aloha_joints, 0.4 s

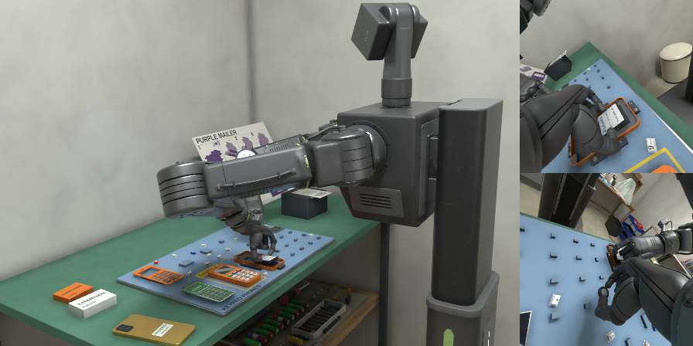R joints 78 26 -94 81 119 -75 -87, 462 -36 45, 0 0 -100, -70 71 0, 8, tips 14 24 91, 15 52 92, 5 37 56, -8 35 49, -18 34 44. L joints 82 51 -109 119 101 -41 -32, 356 82 25, -15 0 -99, 1 100 0, 21, tips 13 -16 91, 14 -61 92, 5 -38 52, -8 -36 47, -18 -36 42. Torso joints 729. Base. Camera -352 1107 545, 56 -80 -23, -82 -57 -3
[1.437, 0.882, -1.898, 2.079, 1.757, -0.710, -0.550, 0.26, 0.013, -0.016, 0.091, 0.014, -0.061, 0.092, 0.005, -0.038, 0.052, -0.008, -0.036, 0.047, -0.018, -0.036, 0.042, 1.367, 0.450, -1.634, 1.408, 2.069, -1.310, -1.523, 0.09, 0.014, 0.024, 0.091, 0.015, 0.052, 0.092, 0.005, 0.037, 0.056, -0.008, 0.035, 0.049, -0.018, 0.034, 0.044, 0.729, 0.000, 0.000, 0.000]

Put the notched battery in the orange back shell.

[1.417, 0.892, -1.896, 2.081, 1.761, -0.685, -0.565, 0.08, 0.013, -0.023, 0.089, 0.015, -0.053, 0.089, 0.005, -0.038, 0.052, -0.008, -0.035, 0.048, -0.018, -0.036, 0.042, 1.368, 0.450, -1.634, 1.408, 2.069, -1.310, -1.523, 0.00, 0.014, 0.027, 0.090, 0.015, 0.049, 0.091, 0.005, 0.037, 0.056, -0.008, 0.035, 0.049, -0.018, 0.034, 0.045, 0.729, 0.000, 0.000, 0.000]
